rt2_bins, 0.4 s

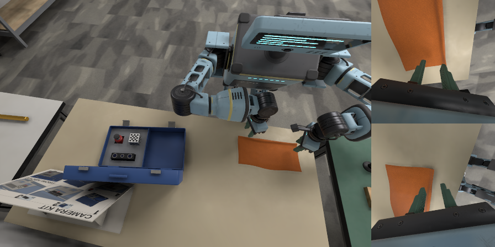R 392 -43 73, 2 -2 -100, -94 -35 -1, 35. L 433 171 72, -4 -3 -100, -93 36 3, 35. Base. Camera 813 -250 823, -48 -11 -87, -17 99 -3

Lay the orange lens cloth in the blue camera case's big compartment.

0 123 144 136 123 126 185 166 149 117 135 121 129 71 160 128 128 128
